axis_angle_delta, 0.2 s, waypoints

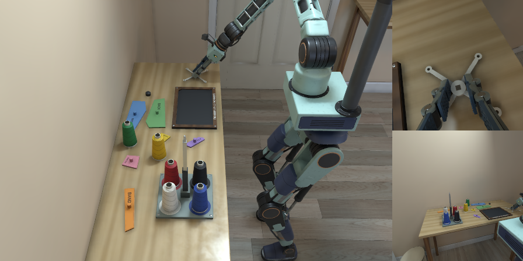R 458 -379 27, 59 -5 -81, -9 -100 0, 28. Base. Camera 446 1174 1057, 1 -74 -67, -100 -1 1

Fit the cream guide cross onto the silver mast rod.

gripper: 0.0
